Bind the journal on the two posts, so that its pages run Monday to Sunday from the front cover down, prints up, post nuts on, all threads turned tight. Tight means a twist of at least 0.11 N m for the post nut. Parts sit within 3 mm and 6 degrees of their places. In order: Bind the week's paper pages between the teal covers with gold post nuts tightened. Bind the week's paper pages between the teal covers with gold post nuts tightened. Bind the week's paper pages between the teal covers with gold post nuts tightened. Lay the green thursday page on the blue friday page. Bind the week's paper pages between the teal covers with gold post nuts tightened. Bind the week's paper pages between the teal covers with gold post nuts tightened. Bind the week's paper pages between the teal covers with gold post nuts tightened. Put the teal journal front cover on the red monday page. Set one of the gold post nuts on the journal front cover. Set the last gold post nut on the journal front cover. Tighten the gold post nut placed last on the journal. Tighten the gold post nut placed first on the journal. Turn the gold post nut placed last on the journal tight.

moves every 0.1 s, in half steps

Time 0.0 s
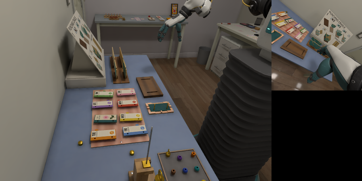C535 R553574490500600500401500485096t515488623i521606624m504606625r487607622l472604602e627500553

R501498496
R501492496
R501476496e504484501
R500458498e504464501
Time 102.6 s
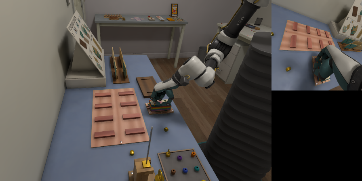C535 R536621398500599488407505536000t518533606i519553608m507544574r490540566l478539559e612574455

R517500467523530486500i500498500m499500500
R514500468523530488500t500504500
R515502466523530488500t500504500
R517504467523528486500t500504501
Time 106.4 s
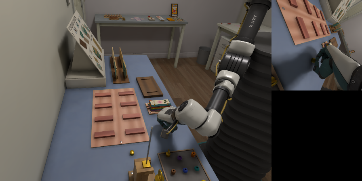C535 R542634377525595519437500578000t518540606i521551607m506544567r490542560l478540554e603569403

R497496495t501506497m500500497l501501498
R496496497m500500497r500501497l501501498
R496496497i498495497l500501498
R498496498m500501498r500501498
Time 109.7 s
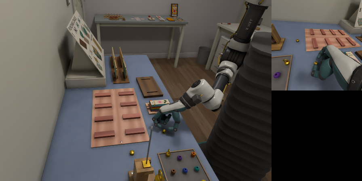C535 R538632372485589457405500533014t517526607i517567608m506543574r490540566l479539559e623577442

R501520496
R501516496
R500510498
R500506500
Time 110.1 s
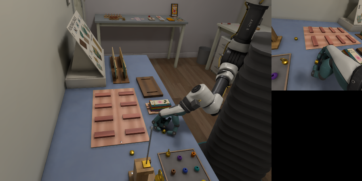C535 R538637372484589458407500536014t517526607i517567608m506543574r490540566l479539559e623577440

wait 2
Rt500500499
hold
Rt500505500i501495500
Rt500505500
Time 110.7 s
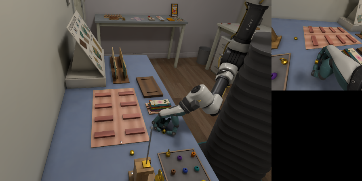C535 R537637372484589458407500536010t517529607i518565608m506543574r490540566l479539559e623577440

R502498498i501495500
Rt500502500i500496500
hold
Rt500502500
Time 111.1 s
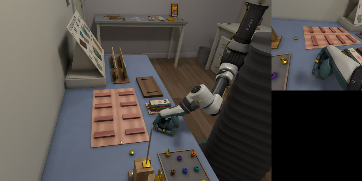C535 R538637372483589458407500536005t517531607i518561608m506543574r490540566l479539559e623577440

Rt500499499i500498499
Rt500501498i501496498m500500498r500500498l500501499
R500496498t500503498i501495497m500500497r500500497l501500497
R500492498i501496498m500500497r500500497l501501497
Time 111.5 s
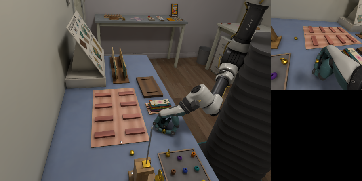C535 R538637372484589458407500536004t517532606i518559607m507543571r490541563l479539557e623577440

R500488498502500498500t501504499i501496499m500500497r500500497
R500488500513502494500i501495499m500500497r500500497l501500498
R500490502527500489500m500500497r500500497l500500498
R500492502533500486500t500502499m500500497r500500497l500500498
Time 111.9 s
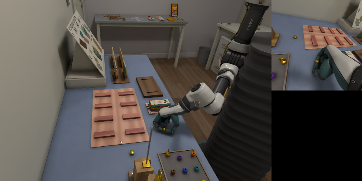C535 R538635373489595470407500536003t518533606i519559608m507543568r490540560l479540555e622577437

R500492500535500487500t500501499i500496498m500500497l500500498
R500494500535500487500i500497498m500501498r500501499l500501499
R502496502535500487500t499500500m500501501r500501500l500501500
R502496502535500487500t500499500i501498499m500500502r500501502l500500502
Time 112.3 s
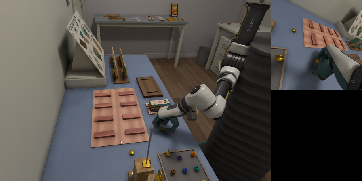C535 R538635374498600495407500536004t518532606i518559608m507544566r490541559l479541553e618577427

R500496502535500487500m500500503r500500503
R500498502535500487500i500498499m500500503l500499502
R500498502535500487500t500502499i500497498m500500501
R500500502535500487500t500503499i500496498m500500499r499500499l500500499
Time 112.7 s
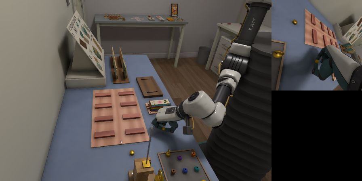C535 R538635376508598520407500536004t518532606i518559608m507544569r490541561l478540556e612575416

R500500502535500487500t500503499m500500497r499501498
R502500500535500487500t500503499i501495498r500501497l501501498
R502500500535500489500i501496498m500500498r500501498
R500500500535500487500t500502499i501496499
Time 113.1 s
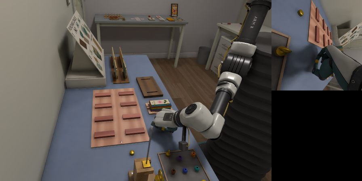C535 R538635377517588545407500536004t518533606i518559608m507544566r490542559l479541553e606571405

R500500498531500488500t500501499i500497499m500500501
R500500498520500492500m500500502r500499501l500500501
R502502500i500497499m500500503r500499502l500499502
Rt499500500i501498499r500499503
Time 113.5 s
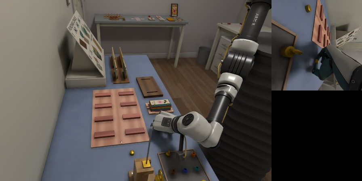C535 R538636377522580555407500536004t518533606i518559609m507544568r490541560l478540555e601565396

Rm500500503l500499502
Ri500498499r500500502
Rm500500502r500500502l501500502
Rr500500501
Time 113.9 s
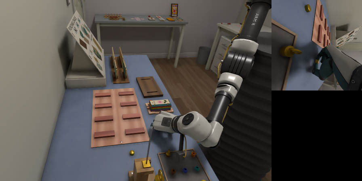C535 R538636377522581555407500536004t517532607i518559608m507544571r490541563l479539557e601565396

R502496500i500499500m500500499r500500499l500500499
Rt500499500i500501500m500500499
Rt500496500i500503500
Rt500494500i500505500
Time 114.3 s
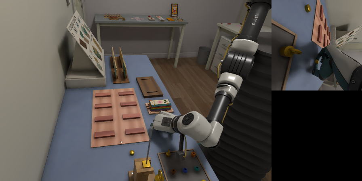C535 R538636377522581555407500536008t517529607i518561609m507544570r490541562l478539556e601566397

Rt500493501i500508499m500500502r500500502l500500502
Rt500498500i499506499m500500503
Ri499503499m500500503r500500502
Rr500500502l501500502
Rm499500501
Rr500500502
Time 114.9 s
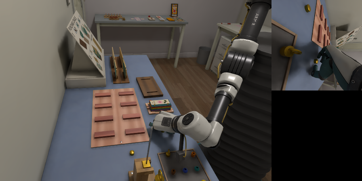C535 R538636377522581555407500536015t517526607i517568607m506544574r490541565l479539559e601566397

Rm500500501
hold
R502488500
R502482500498498502500
R502480500490488500500
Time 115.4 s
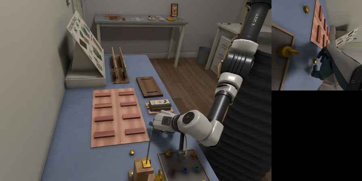C535 R538634377521581555407500536015t517526607i517568607m506544574r490541566l479539559e602566398

R504484501480478500500
R504488503475474501500
R502492502475472501500
R500496500476472499500
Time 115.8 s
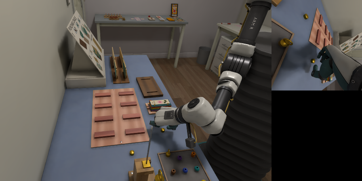C535 R538633377512589544402504518015t517526607i517568607m506544574r490541566l479539559e609573410

R502496500476474499500
R502496500475474501500
R502496500475472501500
R500498500475472501500
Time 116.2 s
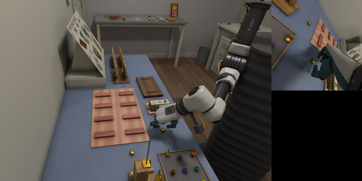C535 R537633376505596529400506497015t517526607i517568607m506544574r490541566l479539559e614576422

R500498500475474501500
R502496500474474499500
R502496500476474499500
R500498498475472501500
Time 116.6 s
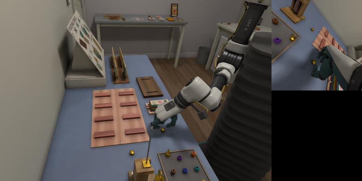C535 R537633376501599511403504476015t517526607i517568607m506544574r490541566l479539559e615577435

R500498498475474501500
R500496500484484499500
hold
hold
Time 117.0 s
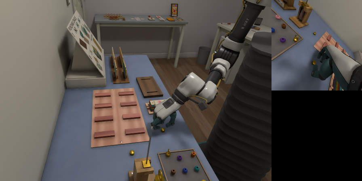C535 R537632375500600500407500464015t517526607i517568607m506544574r490541566l479539559e614576443

hold
hold
R502508500
R502518500
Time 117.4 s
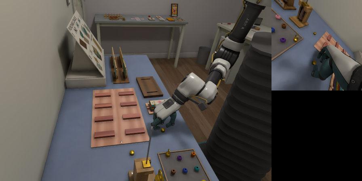C535 R537633375500600500407500464015t517526607i517568607m506544574r490541566l479539559e614576442

R500520498
R500516498
R500508498500500502500
hold
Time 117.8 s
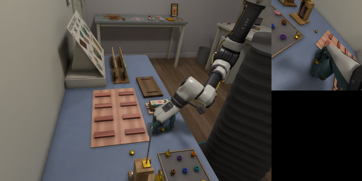C535 R537637375500600500407500464015t517526607i517568607m506544574r490541566l479539559e615577442

hold
hold
Rt500505499i500495500
hold
Rt500504500i500495500
